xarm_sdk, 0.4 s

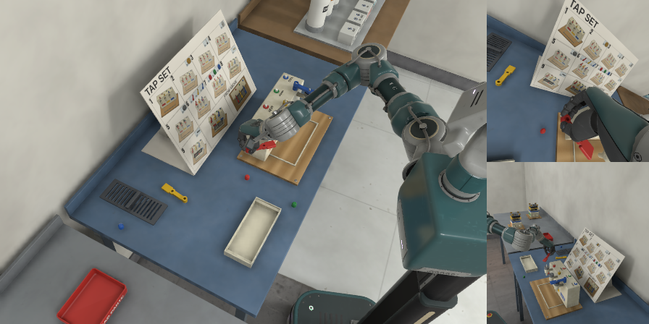R 476 -338 978, 0 1 -100, 73 -68 0, 8, tips 14 35 124, 23 57 125, 5 60 125, -10 43 56, -22 41 51. Base. Camera 469 510 2042, 1 -60 -80, -99 -11 7
arm.set_servo_cartesian([476.2, -337.7, 978.4, -179.8, -0.5, 46.8])
arm.set_gripper_position(72)
arm.move_thumb(14.0, 35.3, 123.9)
arm.move_index(23.2, 57.1, 125.1)
arm.move_middle(5.3, 59.8, 124.8)
arm.move_ring(-10.3, 43.0, 56.1)
arm.move_little(-22.0, 41.5, 51.4)
base.move(0.0, 0.0, 0.0)

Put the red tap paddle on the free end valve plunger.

arm.set_servo_cartesian([443.3, -400.4, 999.6, -179.6, -0.3, 19.9])
arm.set_gripper_position(0)
arm.move_thumb(14.9, 50.9, 118.7)
arm.move_index(21.6, 48.9, 122.1)
arm.move_middle(5.3, 51.7, 121.7)
arm.move_ring(-10.7, 42.6, 55.6)
arm.move_little(-21.3, 40.6, 52.0)
base.move(0.2, 0.0, 0.0)
